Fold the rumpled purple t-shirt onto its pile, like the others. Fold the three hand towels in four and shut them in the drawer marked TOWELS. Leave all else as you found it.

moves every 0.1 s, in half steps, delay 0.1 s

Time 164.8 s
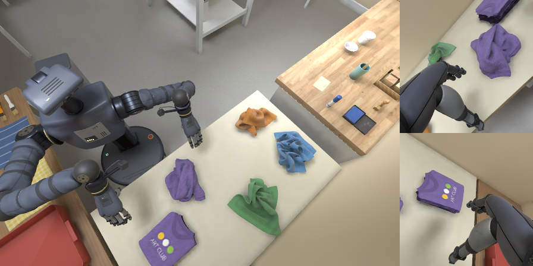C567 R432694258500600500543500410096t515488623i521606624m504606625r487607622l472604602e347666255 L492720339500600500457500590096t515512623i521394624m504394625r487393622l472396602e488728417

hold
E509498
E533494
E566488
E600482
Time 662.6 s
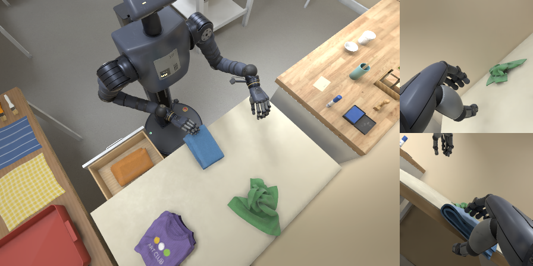C567 R498755363566561457551421467070t515504625i521589625m504589625r488590621l473589609e377724404 L578710366516577438481564574046t515484624i521423625m504422625r488422622l472420609e533732471

R503498497
R505496491
R506496489
R505496491
R506498492
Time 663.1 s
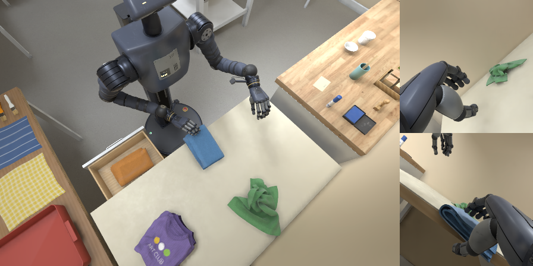C567 R499754362566561457551421467070t515504625i521589625m504589625r488590621l473589609e377725404 L578710366516577438481564574046t515484624i521423625m504422625r488422622l472420609e533732471

R508498491
R508498491
R508498491
R506498489
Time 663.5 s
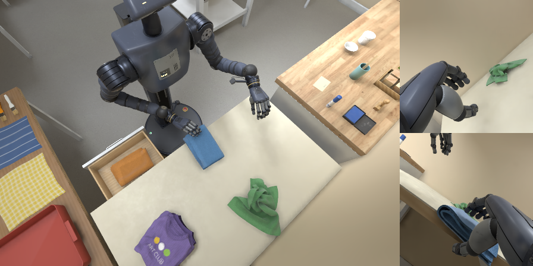C567 R500754360566561457551421467070t515504625i521589625m504589625r488590621l473589609e379726404 L578710366516577438481564574046t515484624i521423625m504422625r488422622l472420609e533732471

R505500491
R506500492
R508500491
R508500491
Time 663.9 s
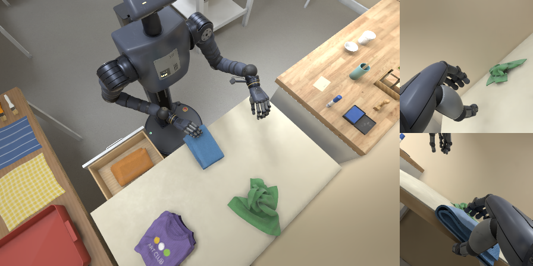C567 R501754358566561457551421467070t515504625i521589625m504589625r488590621l473589609e381727404 L578710366516577438481564574046t515484624i521423625m504422625r488422622l472420609e533732471

R506500492
R506500492
R508500491
R508500491
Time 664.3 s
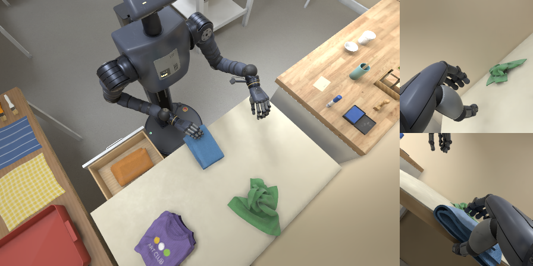C567 R503754356566561457551421467070t515504625i521589625m504589625r488590621l473589609e382727404 L578710366516577438481564574046t515484624i521423625m504422625r488422622l472420609e533732471

R505500494
hold
hold
R499498502t500501500i500497500m500497500r500497500l500499500
R497496503t500504500i500495500m500495500r500495500l500496500
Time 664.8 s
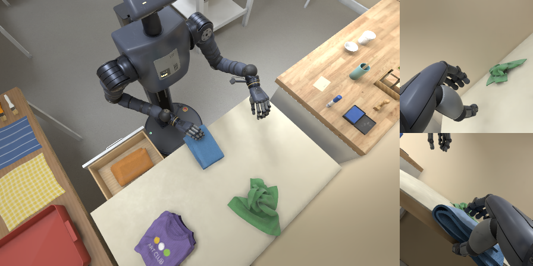C567 R504754355566561457551421467070t515504625i521589625m504589625r488590621l473589609e384728404 L578710366516577438481564574046t515484624i521423625m504422625r488422622l472420609e533732471

R497494503i500495500r500495500l499497500
R497494503t500504500i500495500m500495500r500495500l499501499
R496496502t500504500i500495500m500495500r500495500l499503498
R496496502t500504500i500495500m500495500r500495500l499503498
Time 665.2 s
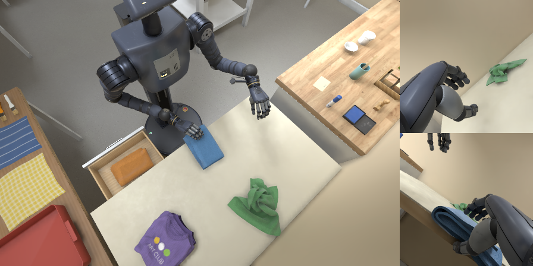C567 R504753356566561457551421467061t515508625i521584625m504584625r488584621l473582611e383728405 L578710366516577438481564574046t515484624i521423625m504422625r488422622l472420609e533732471

R497494503t500504500i500495500m500495500r500495500l499508498
R497494503t500504500i500495500m500495500r500495500
R497494503t500504500i500495500m500495500r500495500
R497494503t500504500i500495500m500495500r500495500
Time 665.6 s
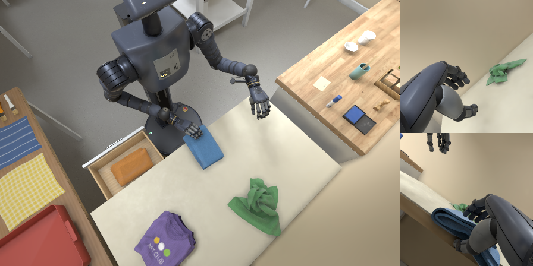C567 R503752356566561457551421467050t515512625i521577625m504577625r488578621l473588610e383727406 L578710366516577438481564574046t515484624i521423625m504422625r488422622l472420609e533732471

Rt500504500i500495500m500495500r500495500
R499496502t500505500i500495500m500495500r500495500
R499496502t500505500i500495500m500495500r500495500
R499498502t500505500i500495500m500495500r500495500
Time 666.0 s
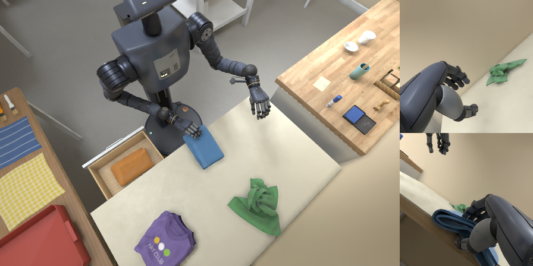C567 R503751357566561457551421467039t515517625i521571625m504571625r488571621l473590609e382726407 L578710366516577438481564574046t515484624i521423625m504422625r488422622l472420609e533732471

R497500500t500505500i500495500m500495500r500495500
R497502500t500505500i500495500m500495500r500495500
Rt500505500i500495500m500495500r500495500
R499500502t500505500i500495500m500494500r500495500
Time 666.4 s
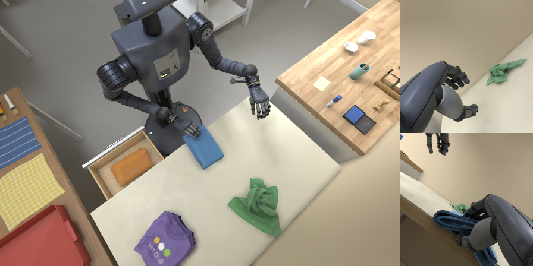C567 R502751357566561457551421467027t515523625i521565625m504565626r488565621l473590609e382726407 L578710366516577438481564574046t515484624i521423625m504422625r488422622l472420609e533732471

Rt500506500i500494500m500494500r500495500
R499500502t499506500i500494500m500494500r500495500
Rt499506500i500494500m500494500r500495500
R499502502t499507499i500493499m500493499r500495500
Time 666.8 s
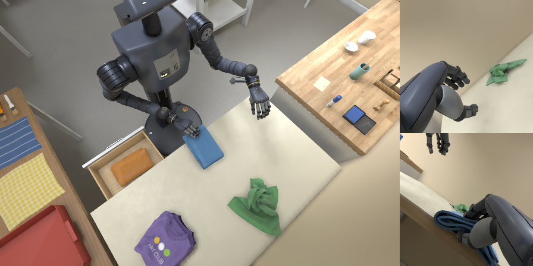C567 R502751357566561457551421467016t516528625i521559626m504558626r488559622l472590609e382726407 L578710366516577438481564574046t515484624i521423625m504422625r488422622l472420609e533732471

Rt499508499i500492499m500493499r500495500
R499500502t499504499i500492499m501492499r500495500
Ri500497499m501492499r500495500
Rt500514496i500492497m501495497r500494500
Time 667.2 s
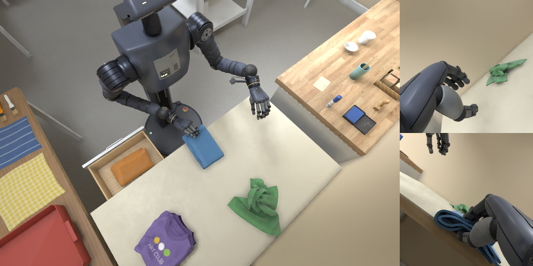C567 R502751357567561457551421467012t516528626i521555627m503553627r488553622l472590609e381726406 L578710366516577438481564574046t515484624i521423625m504422625r488422622l472420609e533732471

Rt501529491i499485494m501493495l500499500
Rt503540483i498478490m501490493
Rt504541481i497477489m501488493l500498501
R500502500502500501500l500497501
